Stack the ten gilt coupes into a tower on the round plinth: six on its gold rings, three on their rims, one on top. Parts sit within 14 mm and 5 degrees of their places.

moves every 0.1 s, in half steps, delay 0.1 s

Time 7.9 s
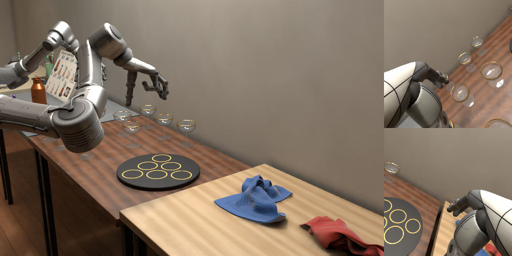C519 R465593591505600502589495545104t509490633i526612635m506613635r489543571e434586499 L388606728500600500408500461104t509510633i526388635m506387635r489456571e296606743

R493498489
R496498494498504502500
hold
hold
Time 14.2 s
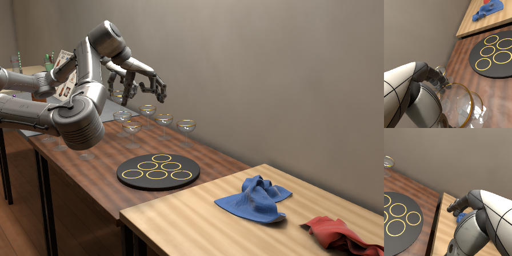C519 R463593589500600500592500539104t509490633i526612635m507613635r489543571e434584499 L427619709500600500402500522077t511498634i526404636m507405635r489454560e330616736

L567502406500518498500t499484500
L569504408500518498500t499483500
L569504408500520498500t499483500
L569504408498520498500t498483500
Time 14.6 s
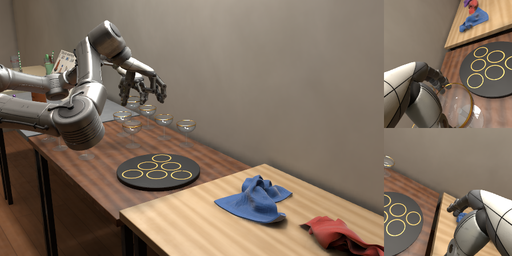C519 R463593588500600500592500539104t509490633i526612635m506613635r489543571e434584499 L442621689499600501406499535077t511498634i526405636m507405635r489454560e348615728

L569504408498520498500t498483500
L567504408500518498500t498483500
L567502408500518498500t498483500
L569502408500518498500t498483500
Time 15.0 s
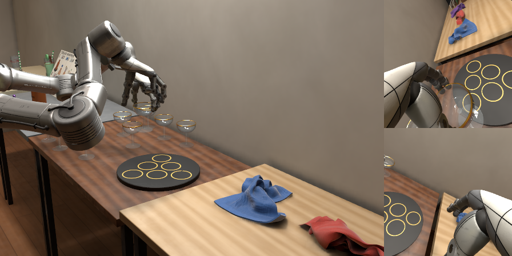C519 R463593588500600500592500539104t509490633i526612635m506613635r489543571e434584499 L456622670499600500412499548077t511498634i526405636m507405635r489454560e364614717

L569504408500518498500t498483500
L569504410500518496500t498483500
L567504410498518498500t498483500
L567506410498516498500t498483500
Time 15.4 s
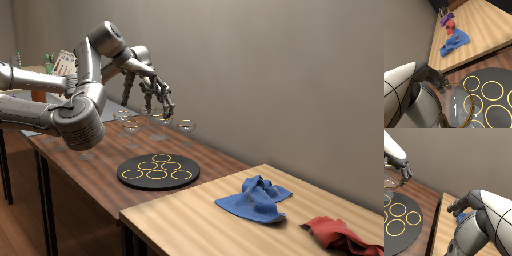C519 R463593588500600500592500539104t509490633i526612635m506613635r489543571e434584499 L471623651499600501419499559077t511498634i526405636m507405635r489454560e379609702

L567512410500514498500t498483500
L565522413500514496500t498483500
L564532417500514496500t498483500
L555552429500514498500t498483500
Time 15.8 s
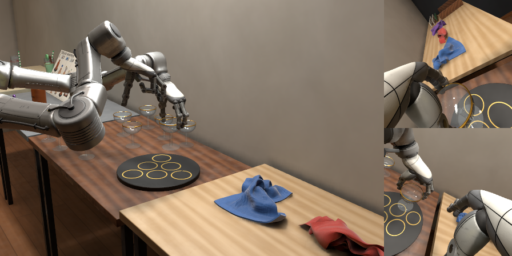C519 R463593588500600500592500539104t509490633i526612635m506613635r489543571e434584499 L485627631499600500426499568077t511498634i526405636m507405635r489454560e390603683

L544566442498512498500t498483500
L527566466498508496500t498483500
L511554485500504496500t498483500
L500530500t498483500
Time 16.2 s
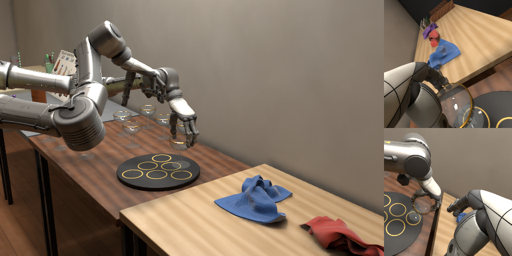C519 R463593588500600500592500539104t509490633i526612635m506613635r489543571e434584499 L494640620499600500432499573077t511498634i526405636m507405635r489454560e395601666

L496510502t498483500
Lt498483500
Lt498483500
Lt498483500
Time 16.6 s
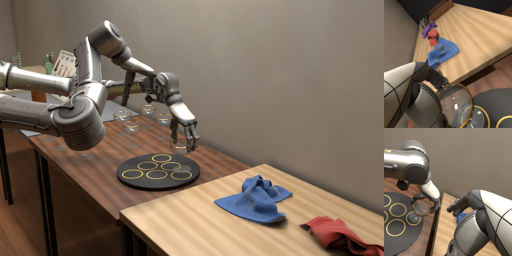C519 R463593588500600500592500539104t509490633i526612635m506613635r489543571e434584499 L494643620500600500432500573077t511498634i526405636m507405635r489454560e395603665

Lt498483500
L494494502t498483500
L492494503t498483500
Lt498483500
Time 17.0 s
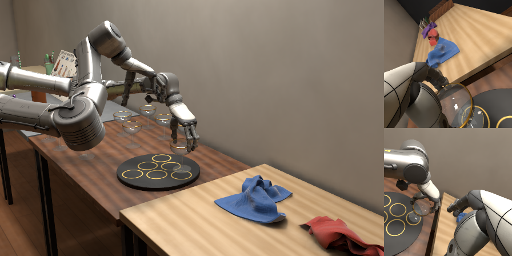C519 R463593588500600500592500539104t509490633i526612635m506613635r489543571e434584499 L494643620500600500432500573077t511498634i526405636m507405635r489454560e395603665

Lt498483500
Lt498483500
Lt498483500
L496500500498500500500t498483500i498509500
L498510502496500500500t498483500
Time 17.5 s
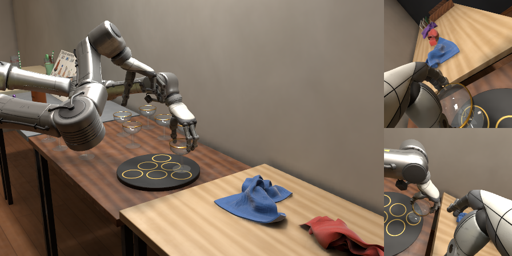C519 R463593588500600500592500539104t509490633i526612635m506613635r489543571e434584499 L494643621500600500432500573077t511498634i526405636m507405635r489454560e395604665

L498520502494500500500t498483500
L496522502t498483500
L496518500t498483500
L496510500t498483500
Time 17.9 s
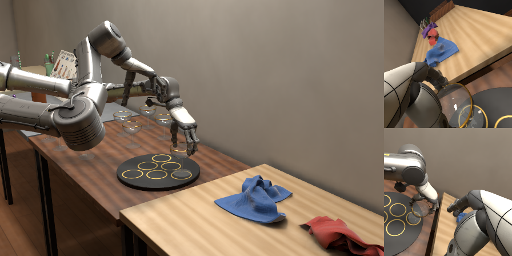C519 R463593588500600500592500539104t509490633i526612635m506613635r489543571e434584499 L494647621500600497432502573077t511498634i526404636m507405635r489454560e395605665

L496504500t499490500i500506500m500505499
L494502502t500498500i500501500m500501500
Lt500501500i500499500m500499500
hold
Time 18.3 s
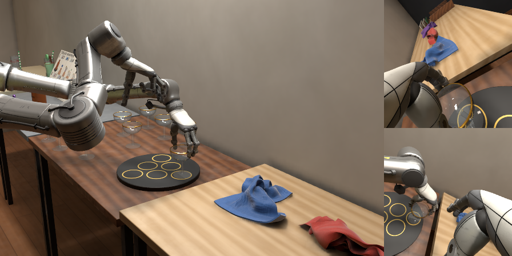C519 R463593588500600500592500539104t509490633i526612635m506613635r489543571e434584499 L494649621500600497432502573079t511499633i526404636m507405635r489454560e394606664

L494496500i500499500m500499500
L494490500t500501500i500499500m500499500
L496480502t499504500i500496500m500496500
L496462502t499508500i500492500m500490500r500502504
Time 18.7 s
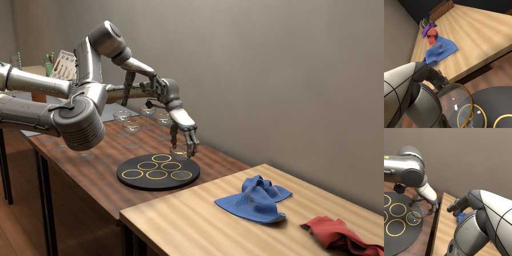C519 R463593588500600500592500539104t509490633i526612635m506613635r489543571e434584499 L494648621500600497432502573082t510501634i526402636m507403635r489454560e394606665

L495456512500498500500t499508500i500491500m500488500r500503507
L495460537502490500500t499504500i500493500r500502508
L497472568504480500500t500499500r500501506
L497484594504472500500r500500504
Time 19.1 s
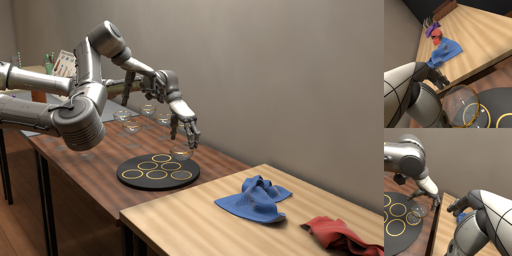C519 R463593588500600500592500539104t509490633i526612635m506613635r489543571e434584499 L494640626500600499429501570102t509509633i526391636m507391636r489456568e394604668

L499494608502468500500
L497498613500464500500
L499498610500462500500r500500501
L496500607500462500500
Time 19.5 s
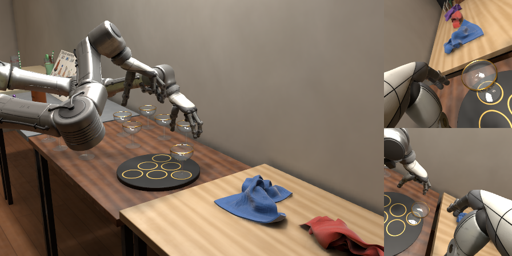C519 R463593588500600500592500539104t509490633i526612635m506613635r489543571e434584499 L495639648500600500414500551100t509507634i526391636m507390636r489456571e391606680

L498500602500462500500
L498500600500462500500
L498498602502462500500
L498498604502462500500e490490527
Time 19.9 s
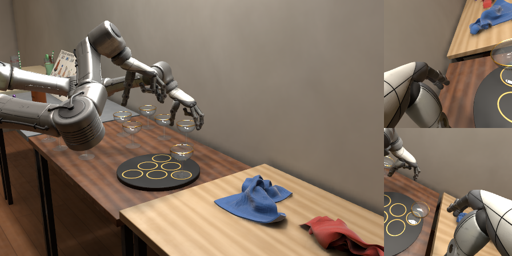C519 R463593588500600500592500539104t509490633i526612635m506613635r489543571e434584499 L495640669500600499403500526100t509507634i526391636m507390636r489456571e387608688

L498500604500462500500
L499500610500462500500
L499502608502464500500
L499502608502466500500
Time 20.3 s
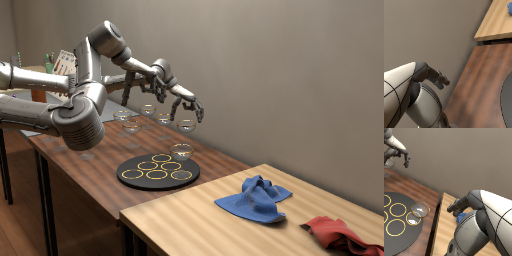C519 R463593588500600500592500539104t509490633i526612635m506613635r489543571e434584499 L496640692499600499400499498100t509507634i526391636m507390636r489456571e384607694

L497506594502470498500
L496512573502478498500
L496514546502486498500
L498508520
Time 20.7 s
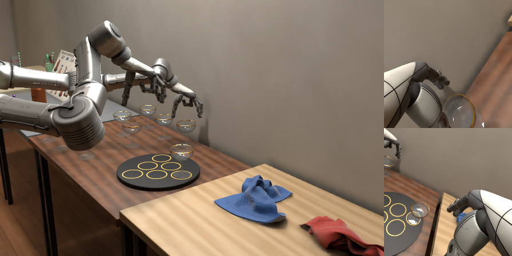C519 R463593588500600500592500539104t509490633i526612635m506613635r489543571e434584499 L496642710500600500402500479100t509507634i526391636m507390636r489456571e384605696

hold
hold
hold
hold
hold
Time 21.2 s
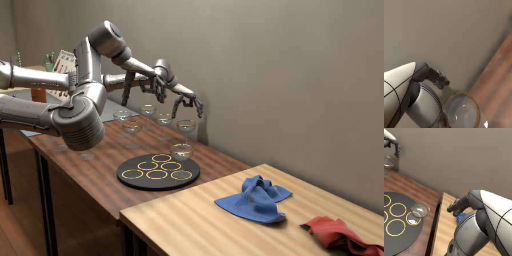C519 R463593588500600500592500539104t509490633i526612635m506613635r489543571e434584499 L496643711500600500402500478100t509507634i526391636m507390636r489456571e384604695

hold
L496498498
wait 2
L494512500
L492526503
L492538503
L494538500t500498500i500501500m500501500
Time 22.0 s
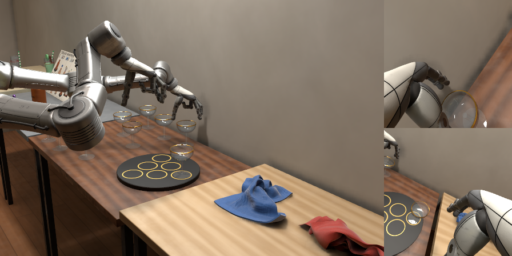C519 R463593588500600500592500539104t509490633i526612635m506613635r489543571e434584499 L496646711500600500402500478100t509507634i526391636m507390636r489456571e384606695

L496530500t501494500i500505500m500505500
L496518500t501492500i500508500m500508500
L496506500500500500500t502490500i500509500m500510500
Lt502490500i500509500m500510500
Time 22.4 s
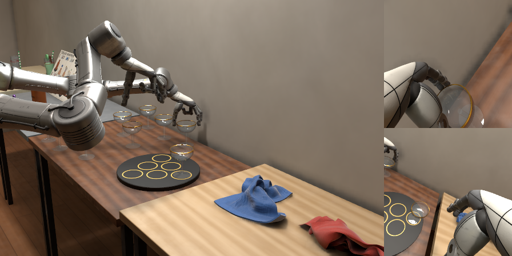C519 R463593588500600500592500539104t509490633i526612635m506613635r489543571e434584499 L496652711500600500402500478089t510501634i526397636m507395635r489456571e383609694

Lt500498500i500499500m500501500
Lt500493501i499501500m500501500r500500499
Lt500485501i499505501m500503500r500500497
Lt501481500i499508500m500507499
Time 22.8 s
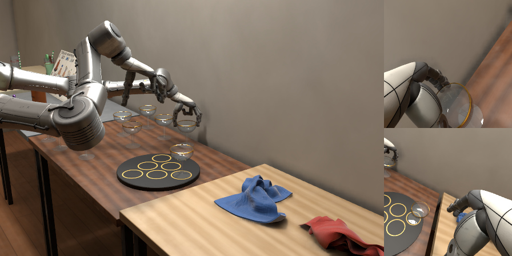C519 R463593588500600500592500539104t509490633i526612635m506613635r489543571e434584499 L496653711500600500402500478082t511497634i526399636m507400636r489456571e384609694

Lt500483500i499509501r500500497
L494496498t500483499i499511500m500509499r500500497
L494482494t500483500r500500497
L493468489t500483500r500500497
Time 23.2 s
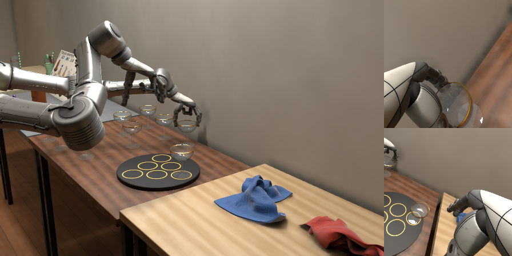C519 R463593588500600500592500539104t509490633i526612635m506613635r489543571e434584499 L496653711500600500402500478079t511495634i526400636m507400635r489456567e383609694

L491452465500502500500t500483500i499509501r500499497
L485446439500506500500t500482500r500499497
L481452413500510500500t500482500r500499497e494504506
L478466399498512500500t500482500r500499498
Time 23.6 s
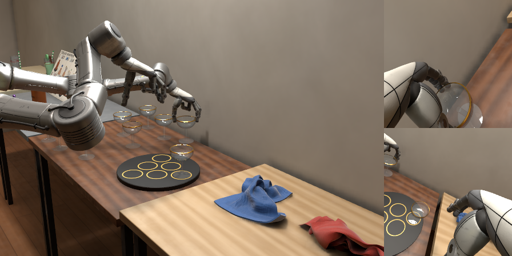C519 R463593588500600500592500539104t509490633i526612635m506613635r489543571e434584499 L495645704500600501402500480079t511495634i526400636m507401635r489456563e382609696

L477478391498512502500t499482500r500499498
L477486387498514502500t499483500r500498499
L477492387500514500500t499483500
L477498385500514500500t499482499
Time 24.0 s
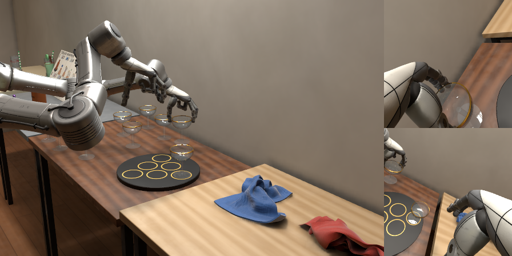C519 R463593588500600500592500539104t509490633i526612635m506613635r489543571e434584499 L490639683500600500401500488079t511495634i526400636m507401635r489454560e381613696

L477498387498514502500t499482499
L477498387498514502500t499482499m500508500
L477502393498512500500t499483500i500510501e511512467
L478506399498512500500t499483500
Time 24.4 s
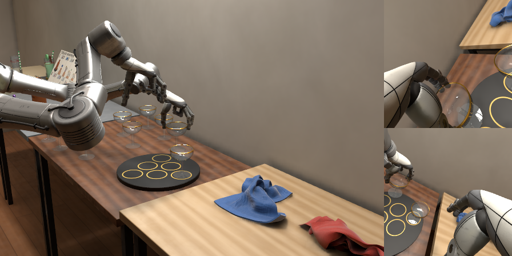C519 R463593588500600500592500539104t509490633i526612635m506613635r489543571e434584499 L486639660500600500400500498079t511495634i526400636m507401635r489453560e382617690

L482510421t499483500
L488514445500504500500t499482499i499509500
L492510473t499482499
L495502492t499482499
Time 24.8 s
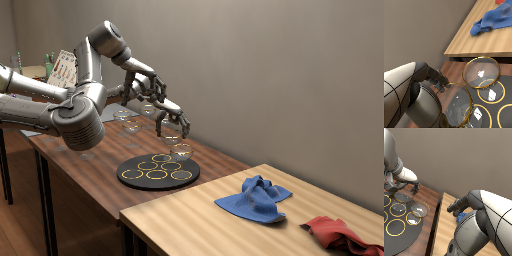C519 R463593588500600500592500539104t509490633i526612635m506613635r489543571e434584499 L483642642500600500400500504079t511496634i526401636m507401635r489453560e384620684

Lt499482500
Lt499483500
Lt498483500
Lt498482500
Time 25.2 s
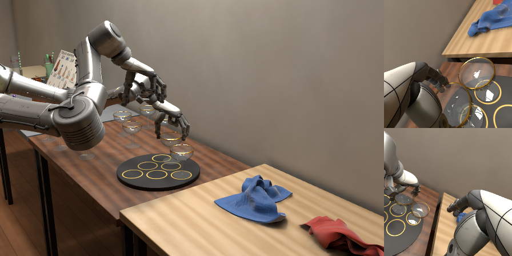C519 R463593588500600500592500539104t509490633i526612635m506613635r489543571e434584499 L482643641500600500400500504079t511496634i526401635m507401635r489453560e384621684

Lt498482500
L498496502t498482500
Lt498482500
Lt498482500
Lt498482499
Lt498482499
L496502502t498482499
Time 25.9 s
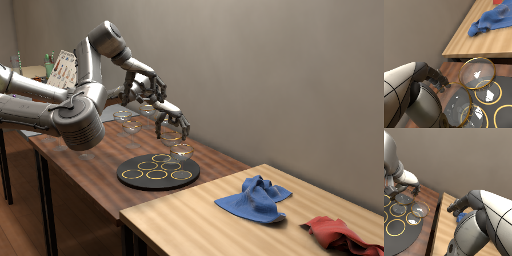C519 R463593588500600500592500539104t509490633i526612635m506613635r489543571e434584499 L483643641500600500400500504078t511495634i526401635m507401635r489453560e384621683

L494512504500500502500t498483500
L494520504t498483500
L496520502t498483500
L496516500t498482500
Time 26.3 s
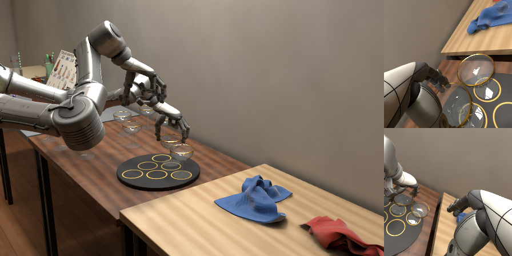C519 R463593588500600500592500539104t509490633i526612635m507613635r489543571e434584499 L482646642499600500400499504079t511496634i526401635m507401635r489453560e383622684

L496510500t498482500
L496506500t499491500i500504501m500504500
L498502500t500500499i500501500m500501500
Lt500501500i500499500m500499500
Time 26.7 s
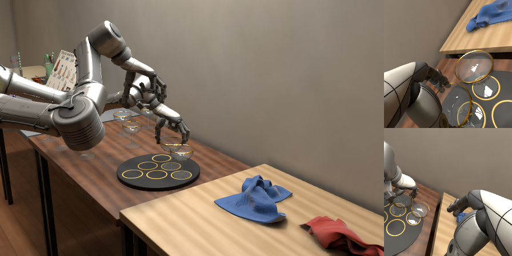C519 R463593588500600500592500539104t509490633i526612635m506613635r489543571e434584499 L482648642499600500400499504079t511496634i526400636m507401635r489453560e382624683

L496498500
L496494500t500500501i500499500m500498500
L496490502i500498500
L496478500t499504500i500495500m500495500
L496462500t499509499i499493500m500492500r500502505
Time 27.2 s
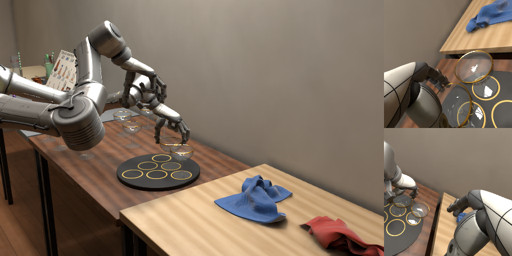C519 R463593588500600500592500539104t509490633i526612635m506613635r489543571e434584499 L482648642499600500400499504084t511498634i526399635m507399635r489453560e382623683

L495456518t499509499i499494500
L490464549t499505500r500501506
L486478579500500498500r500501506
L482488600
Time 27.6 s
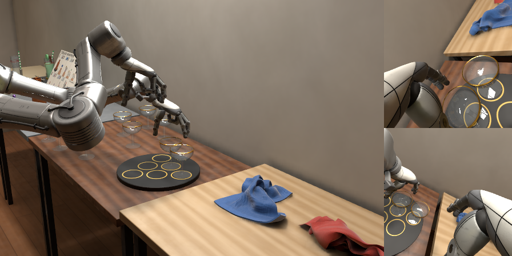C519 R463593588500600500592500539104t509490633i526612635m506613635r489543571e434584499 L481641646499600500400499504101t509508633i526391635m507391635r489455566e383620686

L481494610r500501503e469494563
L481496612
L483496612
L483498610r500500501
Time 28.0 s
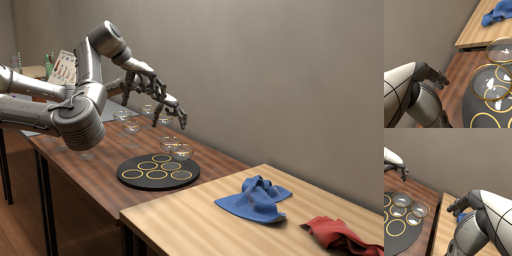C519 R463593588500600500592500539104t509490633i526612635m506613635r489543571e434584499 L478639667500600500400500504101t509508634i526391635m507391635r489456571e376620699

L481500610
L481500612
L481500612
L481500610
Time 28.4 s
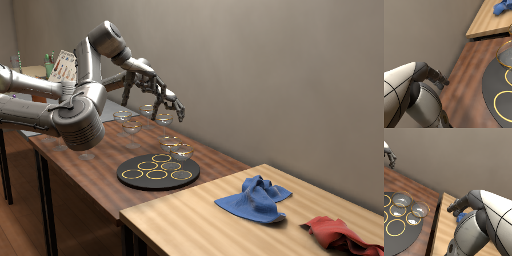C519 R463593588500600500592500539104t509490633i526612635m506613635r489543571e434584499 L475639690500600500400500504100t509507634i526391635m507391635r489456571e369618709

L481500610
L481502610
L483502608
L482504604
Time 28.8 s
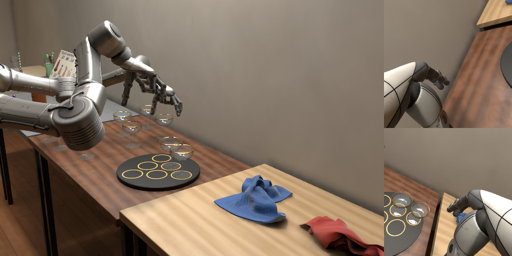C519 R463593588500600500592500539104t509490633i526612635m506613635r489543571e434584499 L472640713500600500400500504100t509507634i526391635m507391635r489456571e363616717

L485508589
L487514567
L491512541
L493504517
